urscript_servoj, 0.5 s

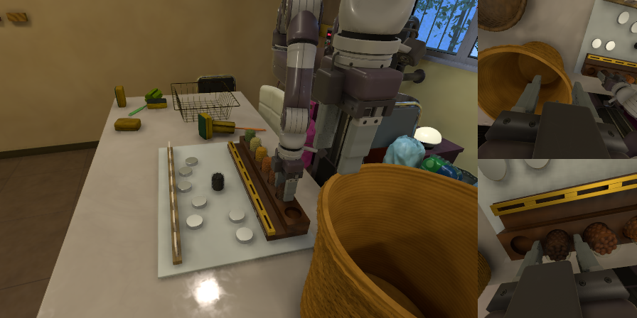R joints -70 69 19 65 0 27 70, 217 250 87, 0 0 -100, 0 -100 0, 59. L joints 56 31 -4 104 0 49 -56, 293 530 393, 0 0 -100, 0 -100 0, 59. Torso joints 985. Base. Camera 512 809 582, -22 -81 -54, -97 24 3
servoj([-1.2275, 1.2029, 0.3282, 1.1396, 0.0003, 0.4649, 1.2262]) # right
rq_move(96) # right
servoj([0.9689, 0.5353, -0.0671, 1.8231, 0.0014, 0.8476, -0.9694]) # left
rq_move(96) # left
set_torso([0.985])
set_base([0.000, 0.000, 0.0000])

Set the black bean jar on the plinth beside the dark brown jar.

servoj([-1.2271, 1.2016, 0.3302, 1.1423, 0.0000, 0.4609, 1.2262]) # right
servoj([0.9203, 0.4980, -0.0372, 1.8965, 0.0009, 0.7814, -0.9204]) # left
set_base([0.000, 0.000, -0.0001])
